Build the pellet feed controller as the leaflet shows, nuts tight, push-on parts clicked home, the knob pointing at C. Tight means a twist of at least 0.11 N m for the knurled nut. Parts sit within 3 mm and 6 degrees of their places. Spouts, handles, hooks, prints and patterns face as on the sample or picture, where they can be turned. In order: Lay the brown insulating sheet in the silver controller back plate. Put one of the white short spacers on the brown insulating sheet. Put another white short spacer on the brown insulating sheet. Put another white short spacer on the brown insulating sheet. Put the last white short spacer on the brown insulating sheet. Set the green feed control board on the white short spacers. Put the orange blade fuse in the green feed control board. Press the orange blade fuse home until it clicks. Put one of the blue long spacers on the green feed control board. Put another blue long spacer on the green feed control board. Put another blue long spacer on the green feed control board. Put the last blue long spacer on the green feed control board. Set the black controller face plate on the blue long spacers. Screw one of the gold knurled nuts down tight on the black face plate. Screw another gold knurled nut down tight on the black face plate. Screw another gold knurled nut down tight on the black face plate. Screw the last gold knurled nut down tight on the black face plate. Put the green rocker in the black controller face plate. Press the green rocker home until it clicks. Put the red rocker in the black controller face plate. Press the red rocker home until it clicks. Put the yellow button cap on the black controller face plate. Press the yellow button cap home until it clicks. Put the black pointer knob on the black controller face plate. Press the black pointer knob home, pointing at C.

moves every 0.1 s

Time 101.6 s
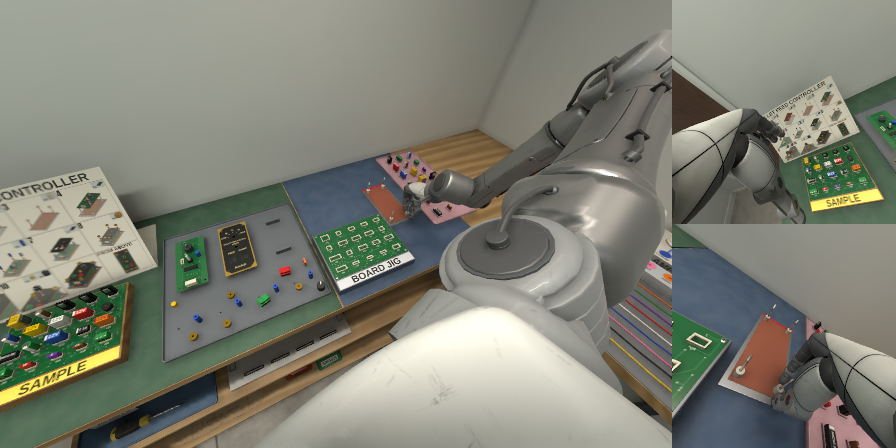C549 R563652397499600504474496596010t515532635i516568636m507547572r489545565e607531338 L350554274500600500563500423104t509510633i525388635m506387635r489387631e354552181 E461548

Rr501499505
Rm499501504r501499504
R500497499m499500502
R500493499m499500502
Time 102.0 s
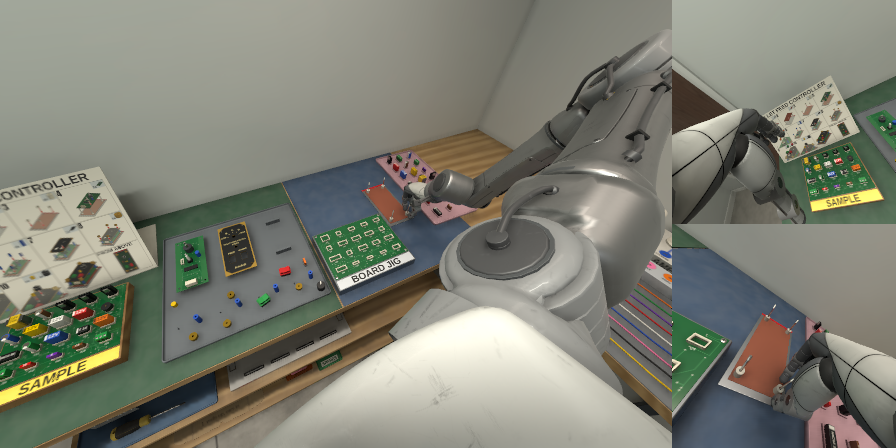C549 R563652397499600504474496596010t515532635i516570636m507546578r490544570e608531338 L350554274500600500563500423104t509510633i525388635m506387635r489387631e354552181 E461548

R501489499m500501502
R501484499m500501502
R500478498
R500472498
